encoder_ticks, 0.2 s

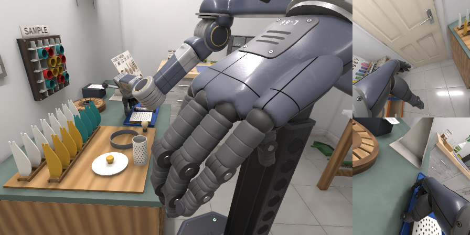R joints 1 50 87 73 -78 -54 48, 337 -598 18, 0 0 -100, -40 -92 0, 52, tips 16 1 124, 15 93 125, 6 44 75, -10 40 66, -21 39 59. L joints 86 80 -49 127 83 -99 33, 361 311 359, 0 0 -100, -100 0 0, 96, tips 15 12 123, 21 -106 124, 4 -106 125, -13 -107 122, -28 -104 102. Torso joints 651. Base. Camera 461 433 485, -34 -83 -44, -93 35 5
2060,2617,3038,2878,1162,1439,2595,52,16,1,124,15,93,125,6,44,75,-10,40,66,-21,39,59,3030,2953,1490,3492,2998,923,2421,96,15,12,123,21,-106,124,4,-106,125,-13,-107,122,-28,-104,102,651,0,0,2048

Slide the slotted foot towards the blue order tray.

2047,2608,3051,2905,1181,1440,2574,52,15,0,125,15,93,125,6,44,74,-10,41,66,-21,39,59,3031,2953,1490,3492,2998,924,2421,96,15,12,123,21,-106,124,4,-106,125,-13,-107,122,-28,-104,102,651,0,0,2048
